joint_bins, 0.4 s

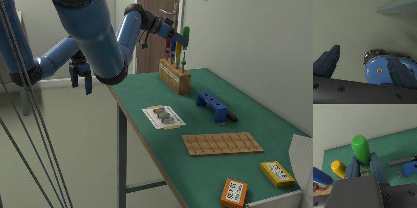R joints -35 37 80 -54 -81 55, 702 0 1041, 78 -44 -45, -49 -87 0, 24. L joints 23 9 96 1 -103 159, 469 376 776, 4 0 -100, 2 -100 0, 94. Torso joints 640. Base. Camera -262 -765 1347, 66 61 -43, 70 -72 5

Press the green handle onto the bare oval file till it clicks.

127 125 120 125 133 138 0 128 128 128 128 128 128 255 128 128 128 128
